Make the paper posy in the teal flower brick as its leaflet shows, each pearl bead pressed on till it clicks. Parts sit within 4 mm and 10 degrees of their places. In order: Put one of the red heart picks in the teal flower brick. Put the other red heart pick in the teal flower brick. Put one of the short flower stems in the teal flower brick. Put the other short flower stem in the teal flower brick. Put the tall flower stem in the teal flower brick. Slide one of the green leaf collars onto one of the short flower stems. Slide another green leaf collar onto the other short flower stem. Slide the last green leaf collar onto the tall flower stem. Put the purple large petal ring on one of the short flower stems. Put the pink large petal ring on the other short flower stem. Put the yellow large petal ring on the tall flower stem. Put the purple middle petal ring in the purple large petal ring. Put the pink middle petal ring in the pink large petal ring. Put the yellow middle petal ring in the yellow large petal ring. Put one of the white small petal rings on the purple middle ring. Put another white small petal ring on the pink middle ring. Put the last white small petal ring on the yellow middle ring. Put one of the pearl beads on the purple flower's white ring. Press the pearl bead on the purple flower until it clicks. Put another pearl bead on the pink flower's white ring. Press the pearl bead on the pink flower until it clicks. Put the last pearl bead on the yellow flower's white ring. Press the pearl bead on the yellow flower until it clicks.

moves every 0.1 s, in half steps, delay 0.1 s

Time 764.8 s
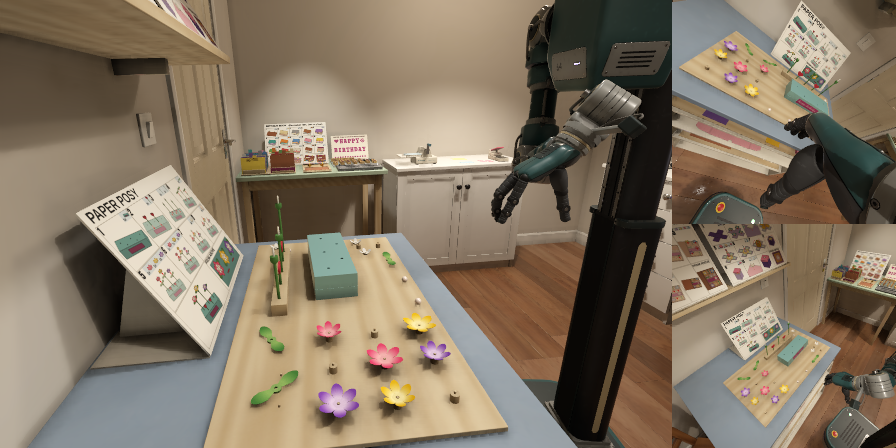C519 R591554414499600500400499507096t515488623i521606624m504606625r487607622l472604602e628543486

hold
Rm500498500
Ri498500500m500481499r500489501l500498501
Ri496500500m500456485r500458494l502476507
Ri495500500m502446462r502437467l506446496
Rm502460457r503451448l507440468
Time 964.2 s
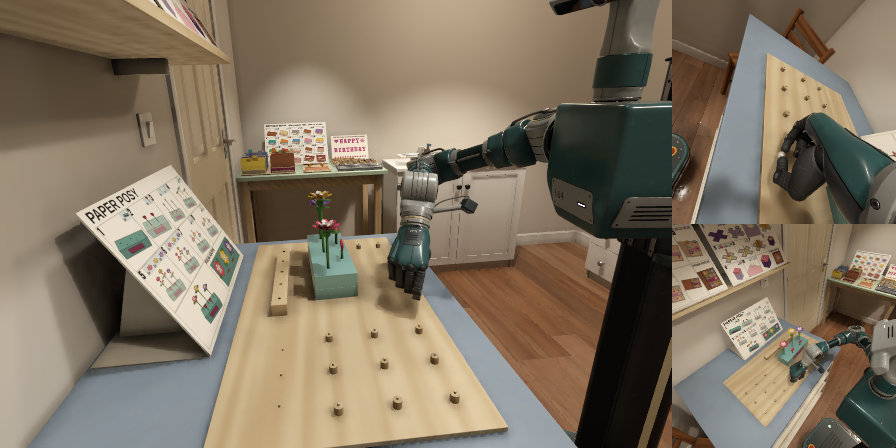C519 R535591411500600500467500406001t517533607i519556609m507543569r490541561l479539556e564549513

R473436533500512500500
R464426544500514500500
R456420550500514500500
R450420556500514500500e516450528
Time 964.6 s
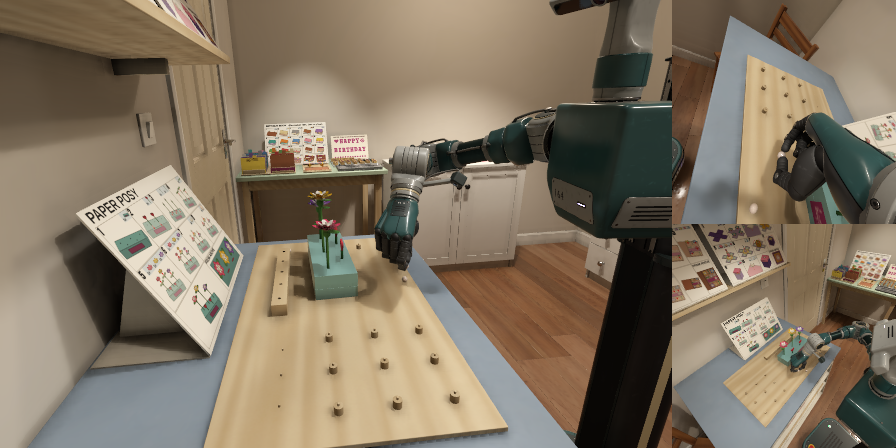C519 R528576420500600500458500409001t517533607i519556609m507543569r490541561l479539556e566540518

R449422558501514498500e513448524
R449422561501516498500e514458520
R448424562502516501500e515464518
R446428563502514501500
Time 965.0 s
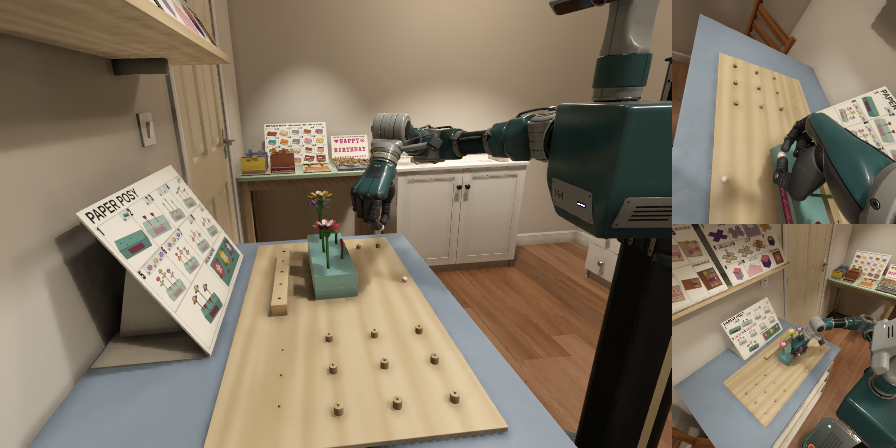C519 R517559433500600500448500415001t517533607i519556609m507543569r490541561l479539556e569531522

R445432565500514500500
R443436568500514500500
R442440570502514501500
R438448572502516501500
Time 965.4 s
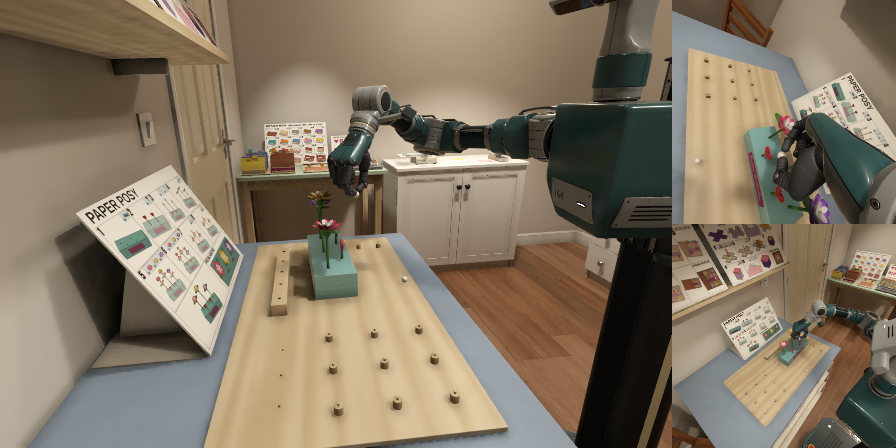C519 R504546448500600500440500420001t517533607i519556609m507543569r490541561l479539556e570526524

R435458573500516500500
R435480577500514500500
R437504574502514501500
R450530559502516501500
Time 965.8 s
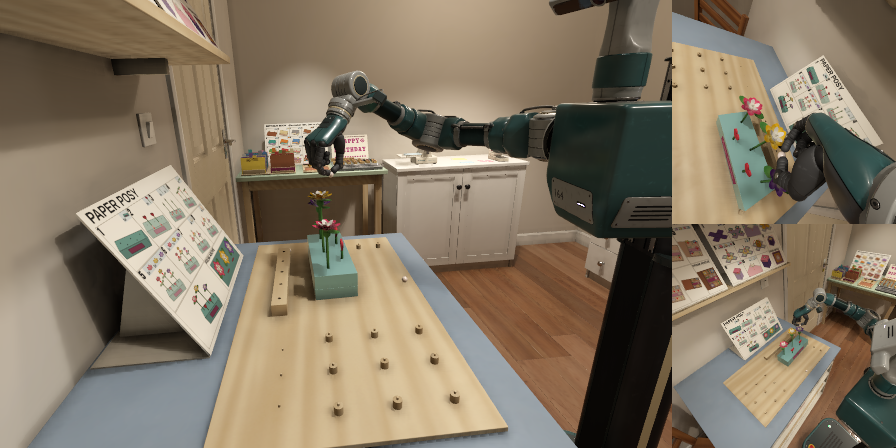C519 R492541462501600500432500427001t517533607i519556609m507543569r490541561l479539556e569524523

R467548539502514501500
R483550520502512501500e514516508
R492540509502508501500e510512506
R499522502e507506504
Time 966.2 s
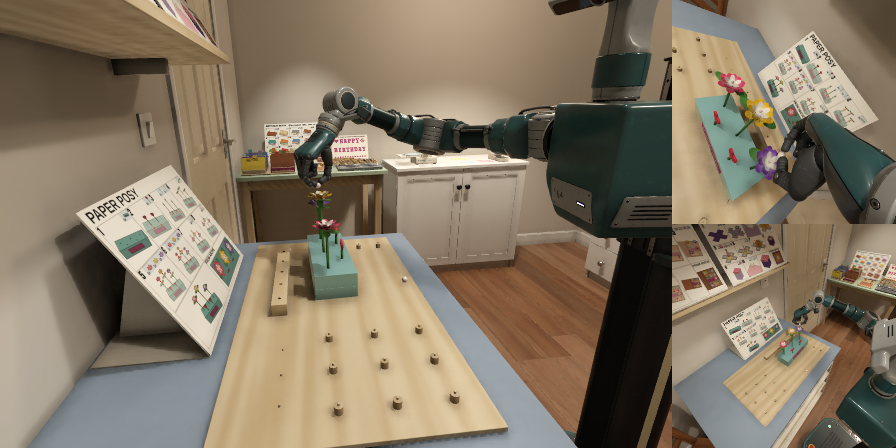C519 R485551470500600500425500434001t517533607i519556609m507543569r490541561l479539556e570527524

hold
hold
hold
R504510498499500502500
R504520498
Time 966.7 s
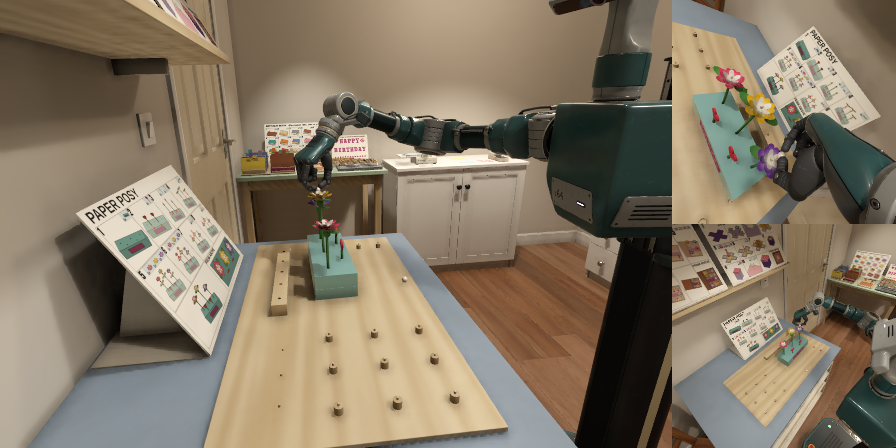C519 R485552470500600500425500434001t517533607i519556609m507543569r490541561l479539556e571527525

R503520499
R502512497
R502510497
R504510498
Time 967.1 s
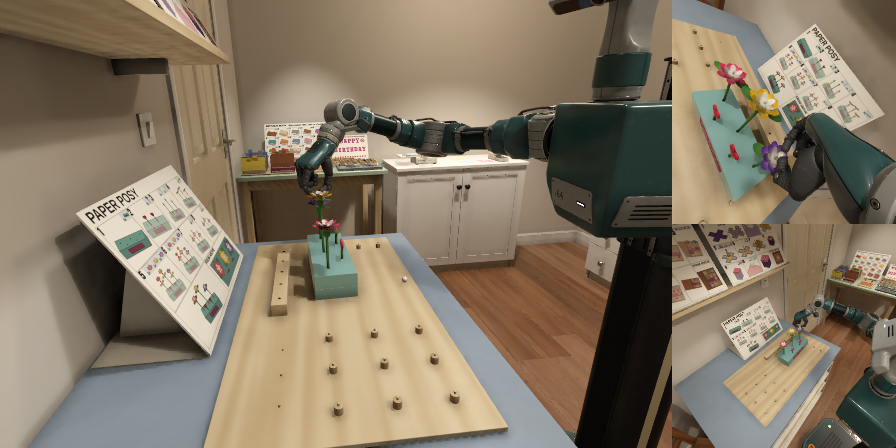C519 R485556471500600500425499434001t517533607i519556609m507543569r490541561l479539556e572529525

R503510499
R501508498t501502499i500497499l500501499
Rt500501500i500499500l500500499
Rt500499500i500501500l500499500
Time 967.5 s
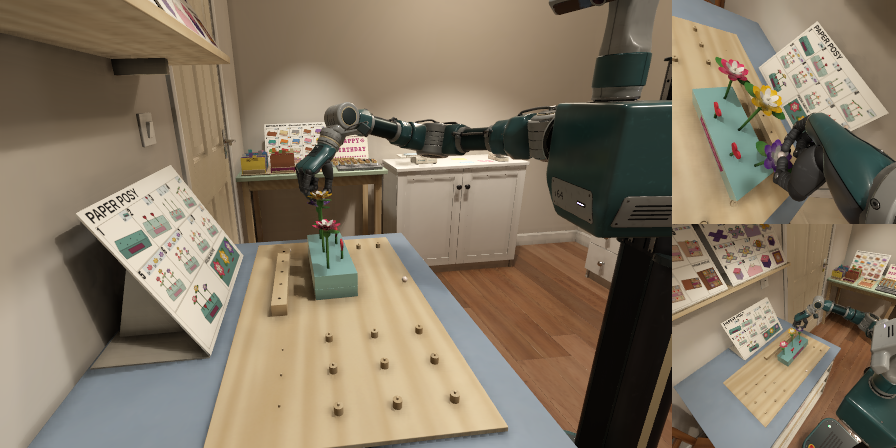C519 R485558471500600500425500434001t518533607i519556609m507543569r490541561l478540555e572530525

Rt500498500i500502500l500499501
Rt500497500i500503500
Ri499506500m500500502r500500502l500500501
Rt500500499i499504499m500500504l501500502
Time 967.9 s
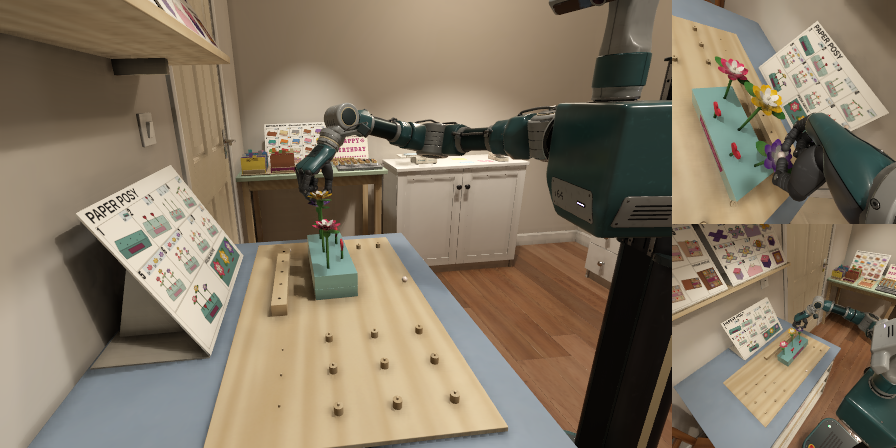C519 R485558471500600500425500434005t518531607i519559609m507543569r490541561l478539556e572530525

Rr500500502
Rm499500503r500500502l501500502
Rt500501500r500500502
Rl500500502
Rr500499501
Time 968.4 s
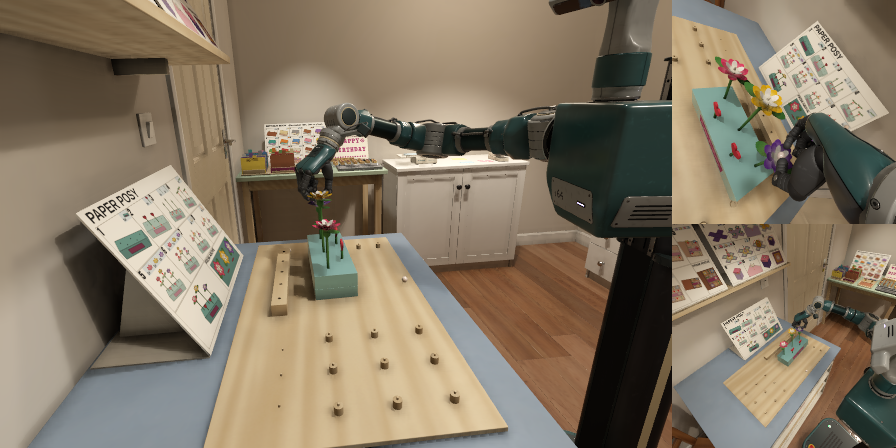C519 R485558471500600500425500434006t518532606i518562608m506543573r490541565l479539560e572530525

Rr500499501
hold
R505490499
R505484499501500498500t500502500i500497500r500500501
R505486499t500505500i501495500
hold
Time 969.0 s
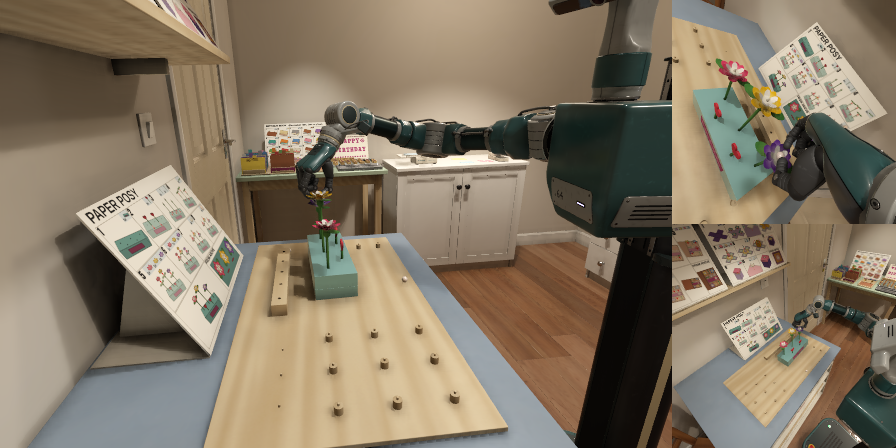C519 R485556471500600500425500434005t518532606i518562608m506543573r490540566l479539560e572529525

Ri501495500
Ri500495500
Rt500501500i500495500m500500501
Rt500502500i500496499
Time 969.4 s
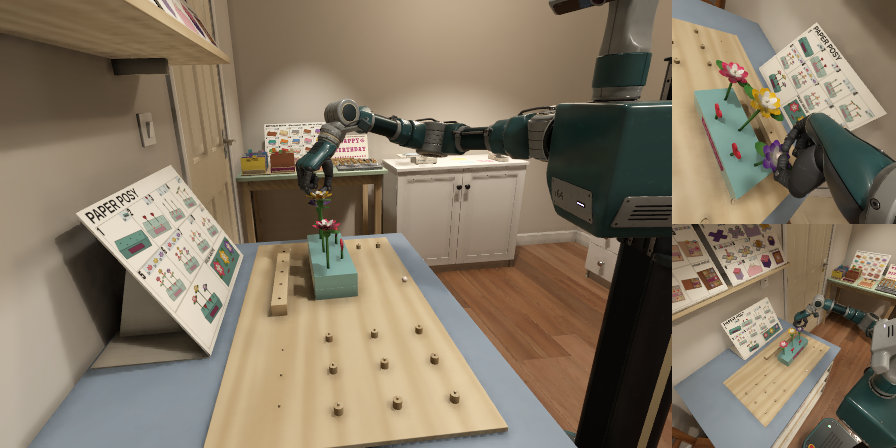C519 R485556471500600500425500434000t518537606i519555608m506543574r490540566l479539560e572529525

Rt500503500
Rt500504500i500498500
R501506498t500504500
R501510498t500501499i500498499m500501500
